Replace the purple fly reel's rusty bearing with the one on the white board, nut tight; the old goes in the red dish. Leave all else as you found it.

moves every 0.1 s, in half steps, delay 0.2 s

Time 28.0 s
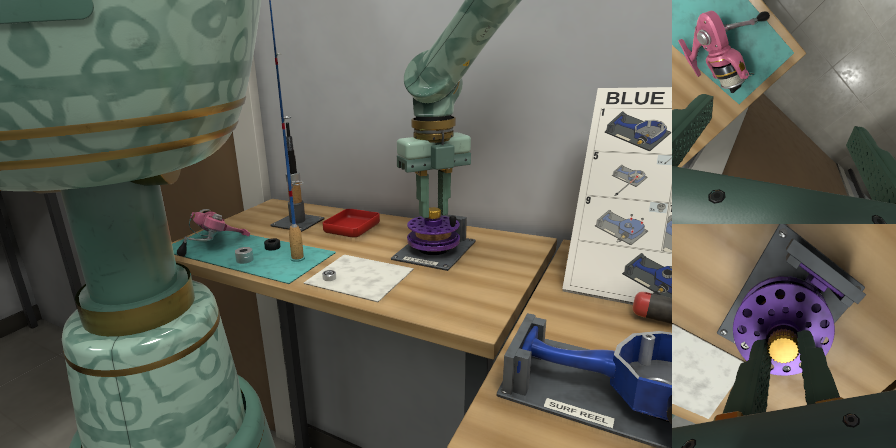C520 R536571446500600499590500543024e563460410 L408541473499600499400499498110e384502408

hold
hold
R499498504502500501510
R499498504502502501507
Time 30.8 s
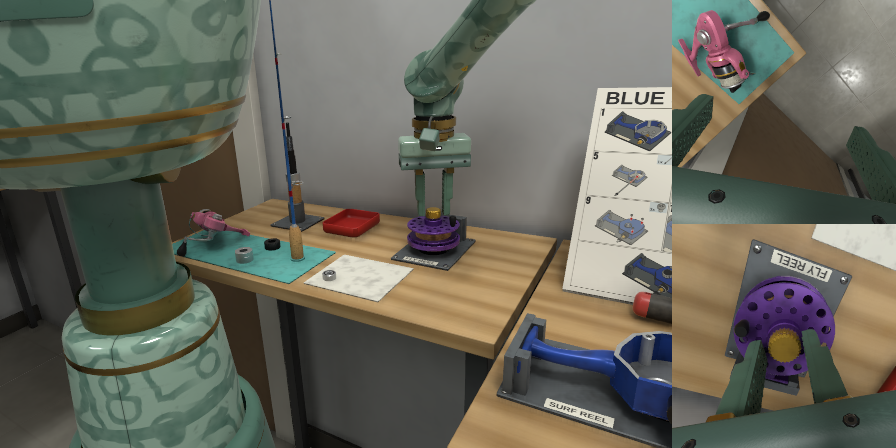C520 R536571446500600500403500524031e563465402 L408541473499600499400499498110e383501408

R500498500498608499500
R500500500500610500500
R498500499500584500500
R498498499500538500500
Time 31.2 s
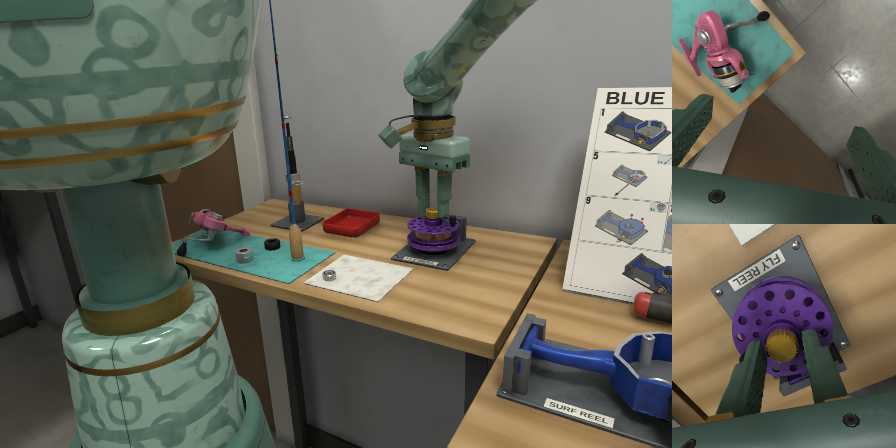C520 R537571446500600500453500588031e563466401 L408541473499600499400499498110e383502408

hold
R500500500
R500500500500500500469
hold
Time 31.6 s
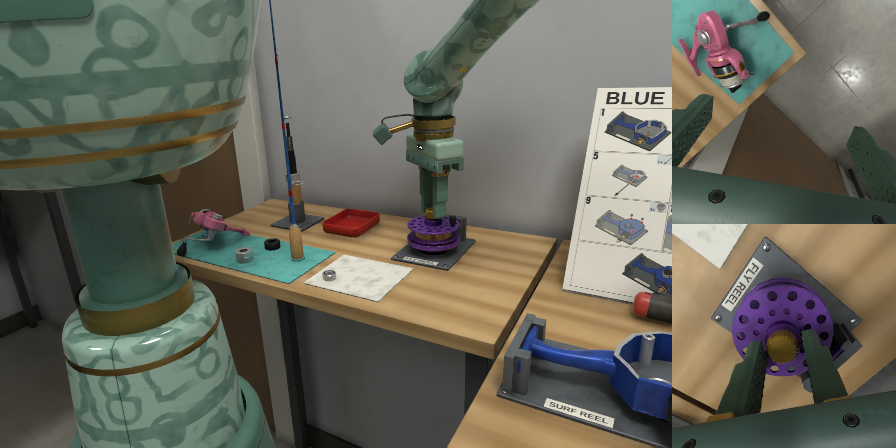C520 R536571446500600500469500595031e563466401 L408541473499600499400499498110e383502408

hold
hold
R499498502500474500500
R499498502502430501500
R499498502502400501500
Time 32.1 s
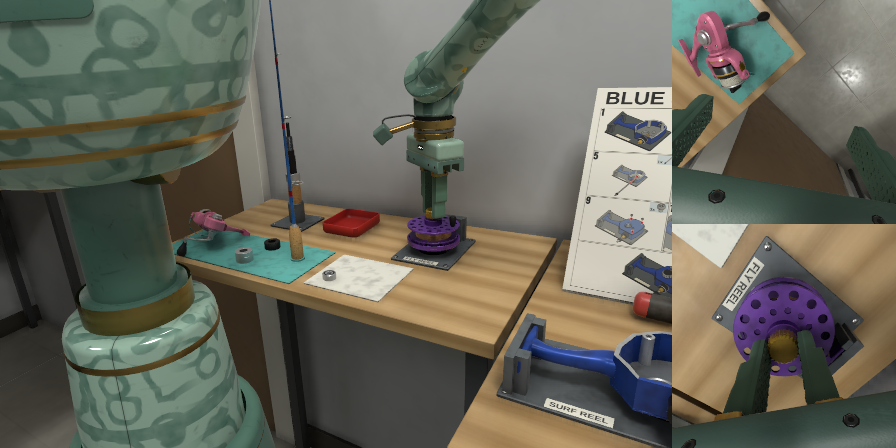C520 R537571446500600499466501594023e563466401 L408541473499600499400499498110e383502408

R499498502502392501500
R499498502502392501500
R500498500502392501500
R500498500502390501500
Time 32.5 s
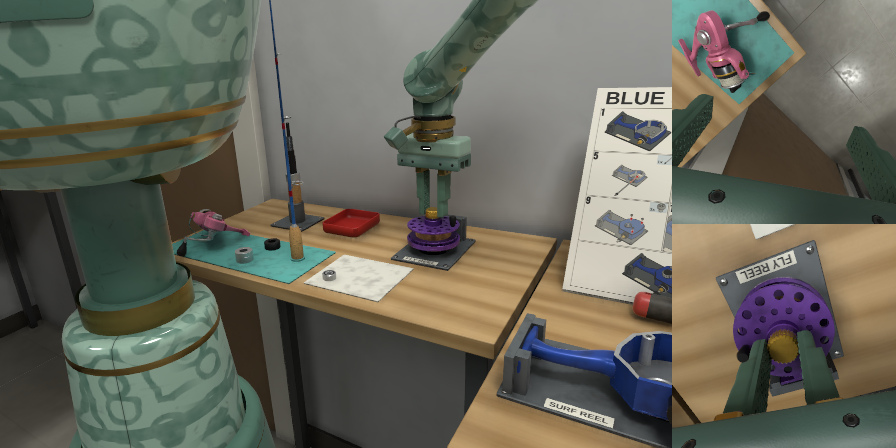C520 R536571446500600499412501547023e563465402 L408541473499600499400499498110e383502408

R500498500502392501500
R500498500502392501500e502490510
R502498501502392501500
R502498501500390500500
